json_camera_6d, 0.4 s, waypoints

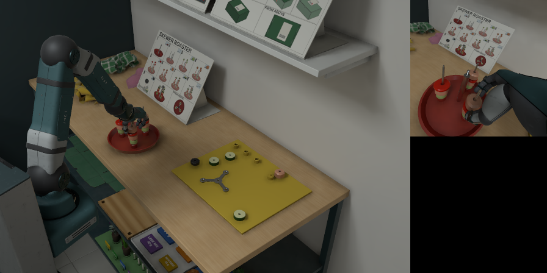R -279 -34 1761, -24 63 74, 72 -40 57, 46, tips 15 16 124, 24 77 126, 7 77 125. Base. Camera 1081, 0 -82 -57
{"arm": {"position": [-0.279, -0.034, 1.761], "rotation": [-0.649, -0.670, 0.360, 0.723, -0.396, 0.566], "gripper": 0.046, "thumb": [0.015, 0.016, 0.124], "index": [0.024, 0.077, 0.126], "middle": [0.007, 0.077, 0.125]}, "base": [0.000, 0.000, 0.000]}

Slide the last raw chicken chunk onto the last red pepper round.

{"arm": {"position": [-0.269, -0.094, 1.720], "rotation": [-0.665, -0.649, 0.370, 0.714, -0.407, 0.569], "gripper": 0.047, "thumb": [0.015, 0.016, 0.124], "index": [0.024, 0.077, 0.126], "middle": [0.007, 0.077, 0.125]}, "base": [0.000, 0.000, 0.000]}
